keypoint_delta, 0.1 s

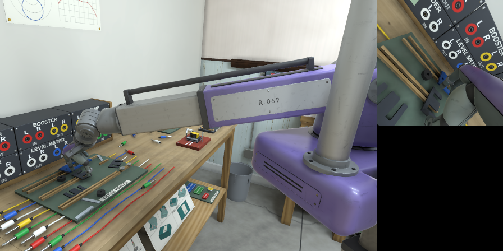R -347 427 733, 11 97 23, -90 0 44, 37, tips 15 9 122, 15 86 123, 6 37 87, -9 32 78, -18 32 70. Base. Camera 466, 2 32 95, 100 -5 0

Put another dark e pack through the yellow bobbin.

R500514501496499502504499498t500500500i500500500m500500500r500500499l500500501 B500500500
